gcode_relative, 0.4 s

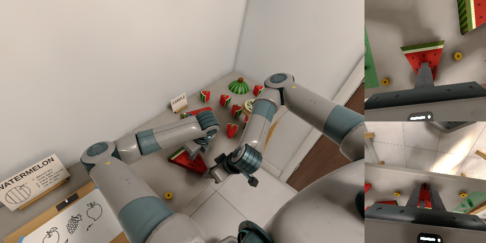R 419 10 52, 43 14 -89, -30 95 0, 30. L 515 41 57, 20 6 -98, 30 -95 0, 0. Base. Camera 79 299 798, 63 -30 -72, -42 -91 1

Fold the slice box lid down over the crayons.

T1 G91 G1 X0.3 Y0.0 Z-0.2
T2 G91 G1 X1.4 Y0.2 Z23.8 A0.5 B-1.3 C0.0 S0.0
